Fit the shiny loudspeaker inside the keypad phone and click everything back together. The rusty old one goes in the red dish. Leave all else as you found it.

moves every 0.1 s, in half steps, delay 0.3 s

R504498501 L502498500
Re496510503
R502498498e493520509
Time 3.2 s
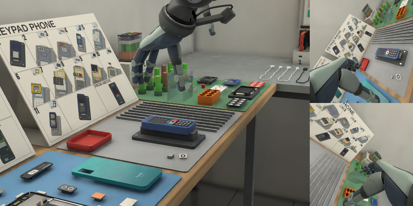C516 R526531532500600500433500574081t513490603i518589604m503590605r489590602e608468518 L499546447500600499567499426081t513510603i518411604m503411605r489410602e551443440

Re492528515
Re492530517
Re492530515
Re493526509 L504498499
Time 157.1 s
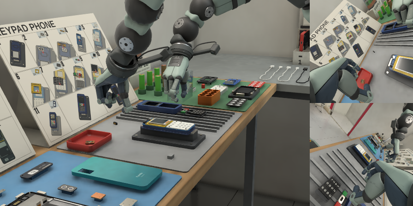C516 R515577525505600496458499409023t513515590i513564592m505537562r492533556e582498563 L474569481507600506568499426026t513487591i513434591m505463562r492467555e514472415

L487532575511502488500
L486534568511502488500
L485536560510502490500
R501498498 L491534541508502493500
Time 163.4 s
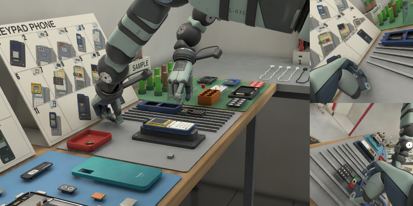C516 R517580530506600496458499409022t513516590i514564592m505537562r492533556e584499564 L469586510520597516563500422003t515473590i515452591m505463556r492465550e507497434

L506496494497528523500
L507496495498528524500
L509498491498528524500
L509500491498528524500
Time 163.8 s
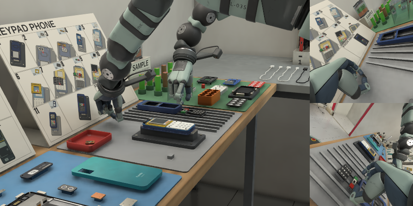C516 R517580530506600496458499409022t513516590i514564592m505537562r492533556e584499564 L469584509509599512550506413003t515473590i515452591m506463557r492465550e508494435

L507500492498528524500
L507498492498528524500
L507498490498528524500
L507500490497528526500
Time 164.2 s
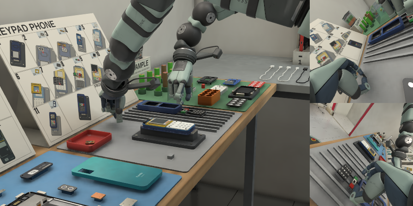C516 R517580530506600496458499409022t513516590i514564592m505537562r492533556e584499564 L470584508494599510529511405003t515473590i515452591m506463557r492465550e509492435

L509500491497528526500
L509498491498528524500
L507500490498528524500e499502497
L506500489498528524500
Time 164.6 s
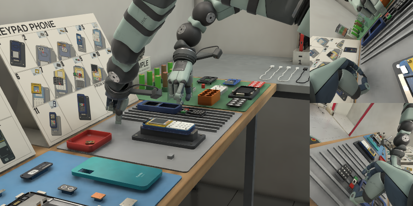C516 R517580530506600496458499409022t513516590i514564592m505537562r492533556e584499564 L471584507477597511506512401003t515473590i515452591m505463557r492465550e510490437

L506500489497528523500
L507498490496528525500
L507500490497528526500
L507500492499526522500
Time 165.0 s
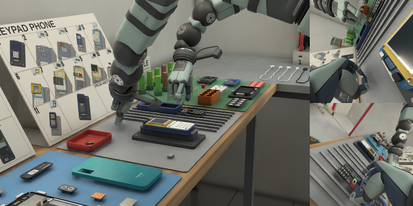C516 R517580530506600496458499409022t513516590i514564592m505537562r492533556e584499564 L472585505463592515483509402003t515473590i515452591m505463557r492465550e511489437

L505502491498524520500
L504506493499516515500
L503510495500510509500
L504512497
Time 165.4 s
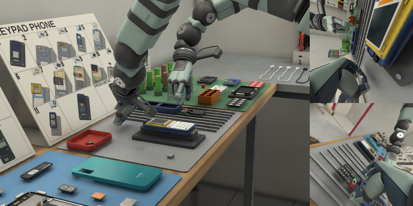C516 R517580530506600496458499409022t513516590i514564592m505537562r492533556e584499564 L473584504451584522462502407003t515473590i515452591m505463557r492465550e512489438

L502510496
L501506498
hold
hold
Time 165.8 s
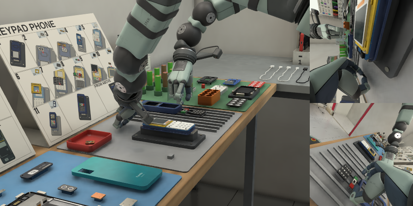C516 R517580530506600496458499409022t513516590i514564592m505537562r492533556e584499564 L473587503448582525456499410003t515473590i515452591m505463557r492465550e511491438

hold
Lt500499500i500501500
Lt501500500i500501500
Lt500501500i500499500
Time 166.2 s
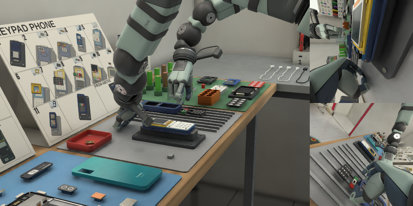C516 R517580530506600496458499409022t513516590i514564592m505537562r492533556e584499564 L473587503448582525456499410003t514473590i515451591m505463557r492465550e511491438

hold
Lt500502500i500498499
Lt500502500i500498500
Lt500505500i499495500
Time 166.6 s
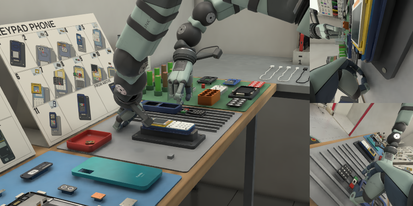C516 R517580530506600496458499409022t513516590i514564592m505537562r492533556e584499564 L473587503448582525456499410004t514473590i515451592m505463557r492465550e511491438

Lt500503500i499494500m500500503r500501503
Lt500502501m500500504r500501504
Lm500500504r500501504
Lm500500503r500500503
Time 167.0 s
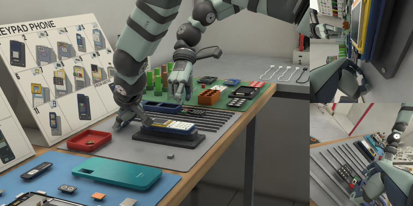C516 R517580530506600496458499409022t513516590i514564592m505537562r492533556e584499564 L473587503448582525456499410009t514476589i515447591m505463557r492465550e511491438

hold
hold
L501490498m500500501
L502484496
L502480496
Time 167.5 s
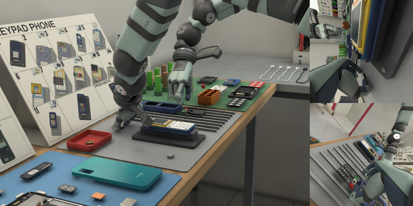C516 R517580530506600496458499409022t513516590i514564592m505537562r492533556e584499564 L473587503448582525456499410011t514477590i514443591m505463562r492466555e511491438

L501480498
hold
hold
hold
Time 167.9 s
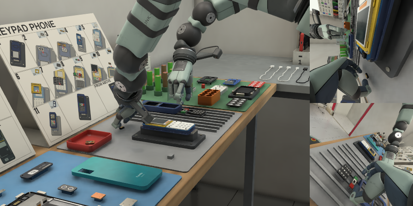C516 R517580530506600496458499409022t513516590i514564592m505537562r492533556e584499564 L473584503448582525456499410011t514477590i514443591m505463562r492466555e512488438

hold
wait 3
L501498498497500494500t500502500i500499500
L500496500493500487500
L500496500490500481500
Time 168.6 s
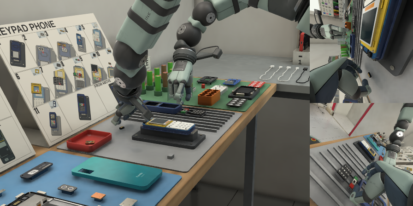C516 R517580530506600496458499409022t513516590i514564592m505537562r492533556e584499564 L473583503448582525456499410011t514477590i514443591m505463562r492466555e512488438

L499496502487500474500
L497496501487500470500
L497498501485500469500
L497498501485500469500
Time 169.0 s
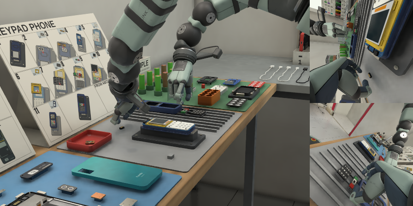C516 R517580530506600496458499409022t513516590i514564592m505537562r492533556e584499564 L473583503460590519456499410014t514479590i514442591m505463562r492466555e512489438

L499496502485500469500
L499496502484500471500
L500498500486500472500
L498498499489500478500
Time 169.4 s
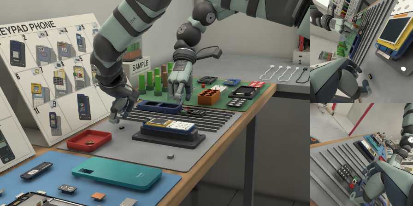C516 R517580530506600496458499409022t513516590i514564592m505537562r492533556e584499564 L473583504482598508456500410014t514479590i514442591m505463562r492466555e509496437

L499498497492500485500
L501498498
hold
hold
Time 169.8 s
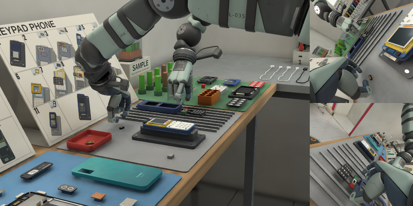C516 R517580530506600496458499409022t513516590i514564592m505537562r492533556e584499564 L473583503499600500456499410014t514479590i514442591m505463562r492466555e507505438

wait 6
L504498497
hold
L502498496
L502498496
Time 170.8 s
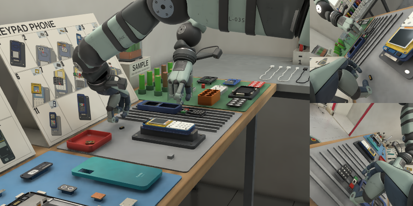C516 R517580530506600496458499409022t513516590i514564592m505537562r492533556e584499564 L473583504500600499456499410014t514479590i514442591m505463562r492466555e507506438

hold
L502498496500502500500t500498500i500501500
L502500496500506500500i500502500
L505504496500512500500t500497499i500503499m500500497r500500498
L506508494500520500500t500500499i500501500m499500500r500501500
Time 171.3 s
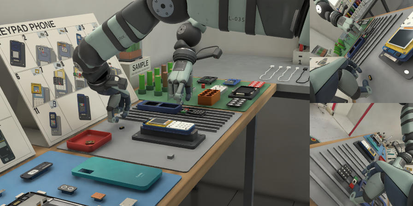C516 R517580530506600496458499409022t513516590i514564592m505537562r492533556e584499564 L473583503500600499456499410014t514479590i514442591m505463562r492466555e506506438

L506510494500524500500t500498499i500502499m500500499r500500499
L506510494500522500500t500500501i500499501m500500502r500500501
L503508495500518500500t500500501m500500501
L503506495r500500501
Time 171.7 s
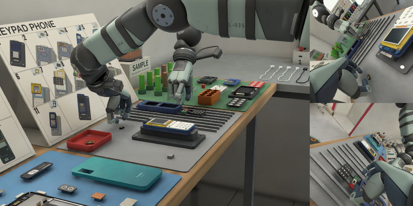C516 R517580530506600496458499409022t513516590i514564592m505537562r492533556e584499564 L473585503500600499445499417011t514477590i515445591m505463561r492466555e506512439

L505506496500504500500
L504506497
L504506497
L504504497
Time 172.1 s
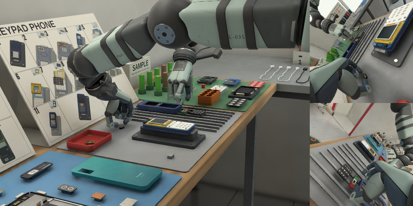C516 R517580530506600496458499409022t513516590i514564592m505537562r492533556e584499564 L473587502500600499438499422011t514477591i515444592m505463562r492466555e507517440

hold
hold
hold
L504498497
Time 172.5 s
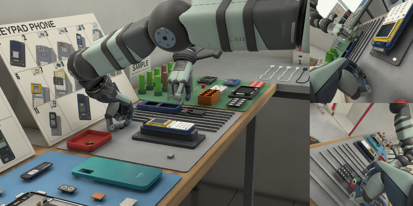C516 R517580530506600496458499409022t513516590i514564592m505537562r492533556e584499564 L473588502500600499438499422011t514477591i515444592m505463562r492466555e507519440

L504500497
hold
hold
hold
L504500497
L504502497
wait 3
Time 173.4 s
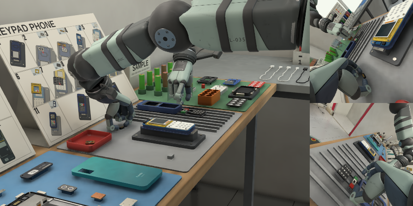C516 R517580530506600496458499409022t513516590i514564592m505537562r492533556e584499564 L473588502500600499438499422011t514477591i515444591m505463562r492466555e507519440

hold
Lt501498500i500501501
Lt500495500i500505501
hold
Li500505500
Li501505500
Lt500499500i500505500
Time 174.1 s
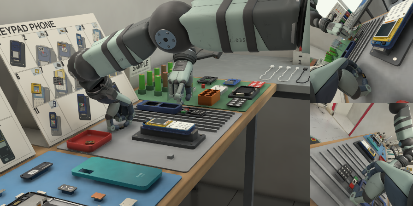C516 R517580530506600496458499409022t513516590i514564592m505537562r492533556e584499564 L474588502500600499438499422007t515474591i515446592m505463562r492466555e507519440

Lt500503500i500501500
Lt500500499i500501499m500500499r500500499
Lt501499498i501501498m500500497r500500497
L503500495t501497499i501504499
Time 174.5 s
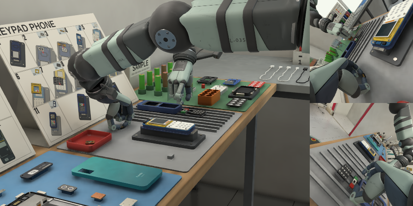C516 R517580530506600496458499409022t513516590i514564592m505537562r492533556e584499564 L473588502500600499438499422003t514473591i515450592m505463562r492466555e507519440

Lm500500497
Li500503500m500500497r500500498
Lt500497499r500500498
Li500503499m500500498
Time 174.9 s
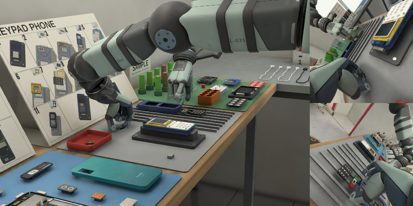C516 R517580530506600496458499409022t513516590i514564592m505537562r492533556e584499564 L473589502500600499438499422003t515473590i516451591m505463560r492466553e507519440

Lm500500498r500499498
hold
L502496496
L504490497
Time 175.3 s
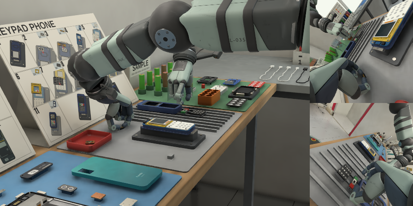C516 R517580530506600496458499409022t513516590i514564592m505537562r492533556e584499564 L473588502500600499438499422003t515473590i515452591m505463556r492466550e507519440

L504486497
L504480497t500497499
L504470497t500498500i500502500
L504458497t500500501i500500501m500500507r500501506
L504470497t500497501i500503501
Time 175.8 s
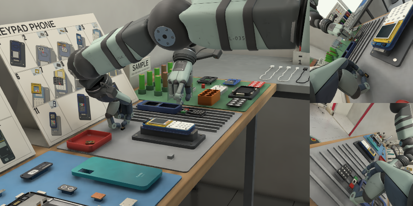C516 R517580530506600496458499409022t513516590i514564592m505537562r492533556e584499564 L473587502500600499438499422000t515471589i516454591m505463555r492465550e507517440

Lt500496501
hold
Lt500500501i500498500
L504498497500494500500t500505500i499493500
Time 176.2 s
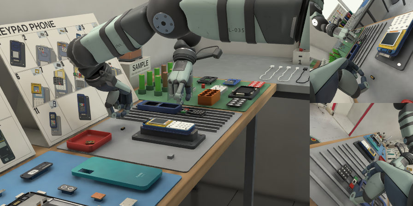C516 R517580530506600496458499409022t513516590i514564592m505537562r492533556e584499564 L474581502500600499438499422000t515469590i516455592m505464561r492466555e506512439

L505498496500488500500t500508500i499490500
L503498495500478500500t500509500i499490500
L503500495502468501500
L503500495502464501500
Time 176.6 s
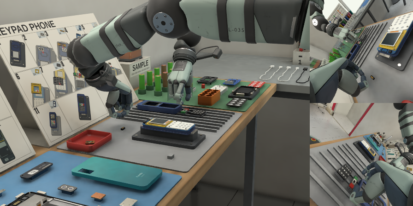C516 R517580530506600496458499409022t513516590i514564592m505537562r492533556e584499564 L474581502500600499440499420000t515469591i515452592m505463562r492466555e506510438

L503500495502462501500
L503500495500462500500
L503500495500462500500
L502500496502462501500
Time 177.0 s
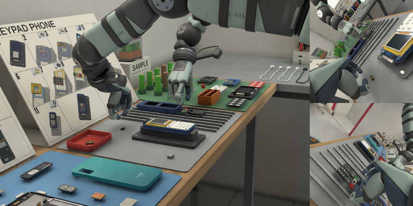C516 R517580530506600496458499409022t513516590i514564592m505537562r492533556e584499564 L474581502500600500460500408010t515476591i515444592m505463562r492466555e507500436

L502500496501462503500
L502500496499462502500
L502500496500462500500
L502500496502462501500
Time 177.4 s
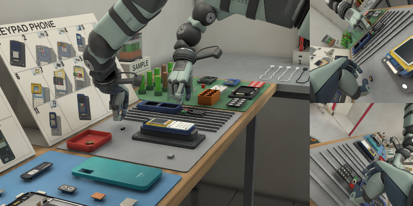C516 R517580530506600496458499409022t513516590i514564592m505537562r492533556e584499564 L474581501499600501487500401010t515477591i515444592m505463562r492466555e509492435

L502498496502464501500
L504500497500464500500
L502500496500462500500
L502500496502462501500
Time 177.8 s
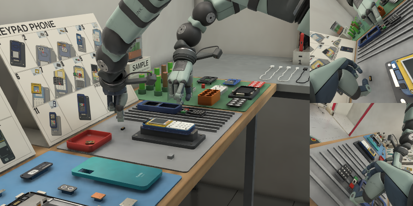C516 R517580530506600496458499409022t513516590i514564592m505537562r492533556e584499564 L474582501499600501516501401010t515477591i515444592m505463562r492466555e511487435

L502500496502462501500
L502500496500462500500
L502500496499462502500
L502500496501462503500
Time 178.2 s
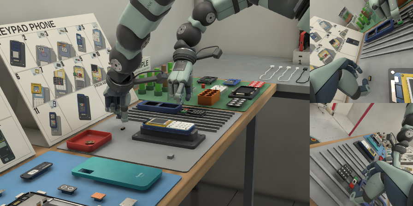C516 R517580530506600496458499409022t513516590i514564592m505537562r492533556e584499564 L474582501498600501543502410010t515477591i515444592m505463562r492466555e514483437

L502500496502462501500
L500500496500462500500
L499500497500462500500
L502500496502464501500
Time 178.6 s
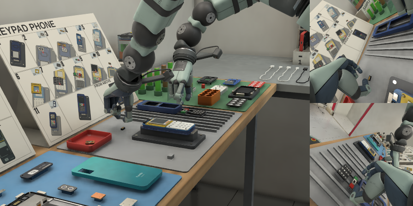C516 R517580530506600496458499409022t513516590i514564592m505537562r492533556e584499564 L474582500497600501566503425010t515477591i515444592m505463562r492466555e517482440

L502502496502464501500
L502500496499470502500
L501500498499478502500
L501500498500488500500
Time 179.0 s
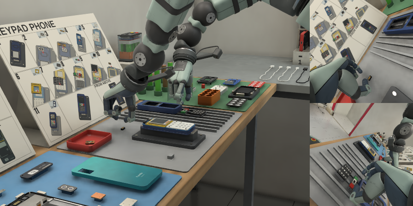C516 R517580530506600496458499409022t513516590i514564592m505537562r492533556e584499564 L474582500497600501584503446010t515477591i515444592m505463562r492466555e520482445

hold
hold
hold
hold
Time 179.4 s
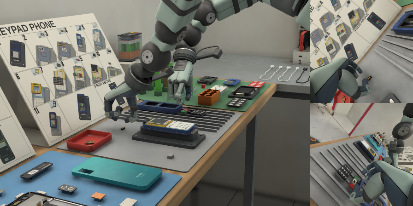C516 R517580530506600496458499409022t513516590i514564592m505537562r492533556e584499564 L474583500497600501591503459010t515477591i515444592m505463562r492466555e521483448

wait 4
L499498497
hold
hold
L500512500t500499500i500501500
L500522500t500498499i500502499
L500524500t500496499i500504499m500500498r500500498
L501518498t500499499i500501499m500500499r499500500
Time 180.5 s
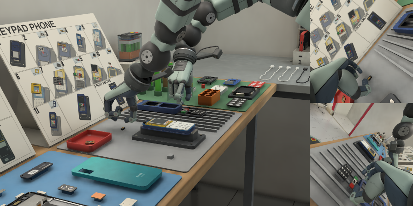C516 R517580530506600496458499409022t513516590i514564592m505537562r492533556e584499564 L474583500497600501591503459010t515477591i515444592m505463562r492466555e521484448

Lt500501500i500500501m500500501r500500501
Li500499501m500500501r500500501
Lt500501501m500500501
hold
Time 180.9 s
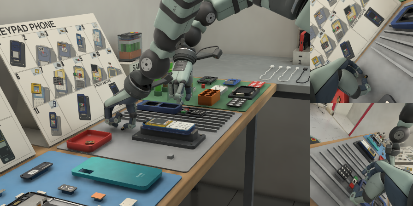C516 R517580530506600496458499409022t513516590i514564592m505537562r492533556e584499564 L474588500497600501591503459007t515474590i515447591m505463561r491466555e520487449

L501500498
hold
L501502498
L501502498
L501502498t500498500i500502500
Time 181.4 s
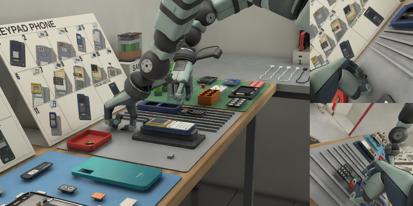C516 R517580530506600496458499409022t513516590i514564592m505537562r492533556e584499564 L474588500497600501591503459008t515476591i515446592m505464562r492466556e520487449

Lt500495500i500505500
hold
Li501505500
Li501505500
Li501505500
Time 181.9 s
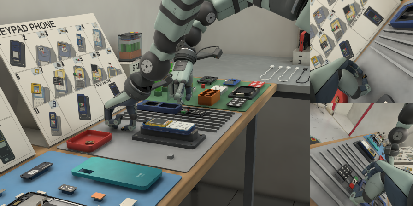C516 R517580530506600496458499409022t513516590i514564592m505537562r492533556e584499564 L473588500496600501591503459005t515473591i515448592m505464562r492466556e520487449

Lt500498500i500505500
L502502496t500497500i500505500
Lt500501500i500501500
Lt500498498i500502498m500500499r500500499
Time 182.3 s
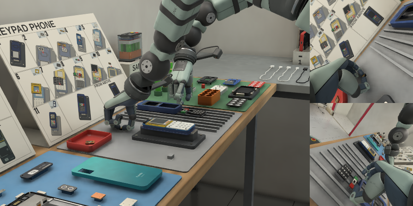C516 R517580530506600496458499409022t513516590i514564592m505537562r492533556e584499564 L473588500497600501591503459000t515471591i516454592m505464562r492466556e520487449

Lm500500497r500500497
Lt501496499i501503499
Lm500500497
Lm500500497r500500498
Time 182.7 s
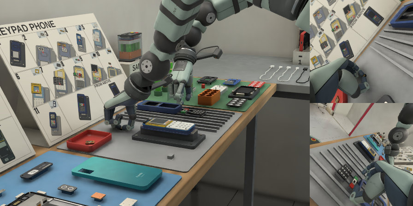C516 R517580530506600496458499409022t513516590i514564592m505537562r492533556e584499564 L473588500497600501591503459000t514470590i516455591m505464562r492466555e520487449

Lt500497499r500500498
L501498498
L501494498m500500498r500499498
L501490498
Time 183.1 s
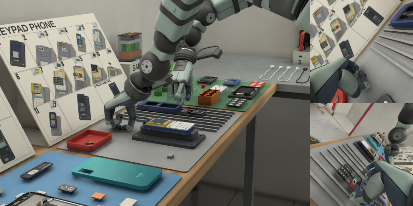C516 R517580530506600496458499409022t513516590i514564592m505537562r492533556e584499564 L474588500496600501591503459000t515470590i516455592m505463558r492466552e520487449

L501484498
L501478498
L501466498i500504498
L502458496
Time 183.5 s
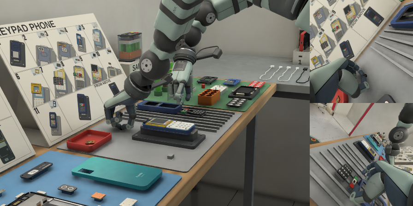C516 R517580530506600496458499409022t513516590i514564592m505537562r492533556e584499564 L474587500497600500591503459000t514470590i516455592m505463556r492465550e520486449

L508458493496500498500
L516462488496500495500
L530478478495500488500
L542492468492502482500
